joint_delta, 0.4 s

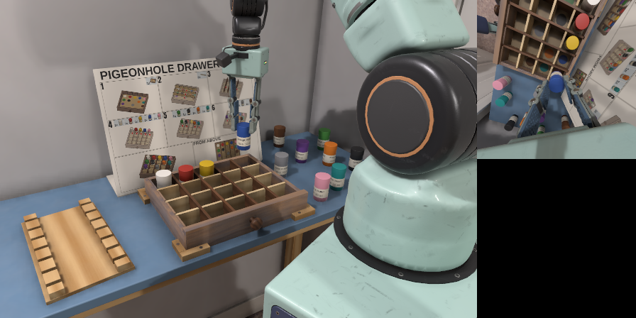R joints 22 42 -16 86 13 54 30, 504 -300 161, 0 0 -100, 95 32 0, 34. Torso joints 405. Camera -44 377 489, 57 -69 -44, -76 -65 2

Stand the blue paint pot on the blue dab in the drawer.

R464528510505508467536467
